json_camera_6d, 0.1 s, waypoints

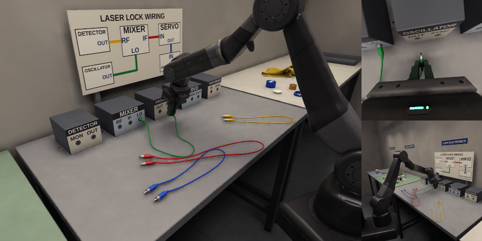R -39 -36 987, -23 73 65, 75 -30 60, 12. Base. Camera 462, 0 -90 -44
{"arm": {"position": [-0.039, -0.036, 0.987], "rotation": [-0.625, -0.617, 0.478, 0.747, -0.296, 0.595], "gripper": 0.012}, "base": [0.000, 0.000, 0.000]}

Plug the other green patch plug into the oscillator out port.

{"arm": {"position": [-0.047, -0.036, 0.994], "rotation": [-0.658, -0.604, 0.450, 0.714, -0.310, 0.628], "gripper": 0.000}, "base": [0.000, 0.001, 0.000]}
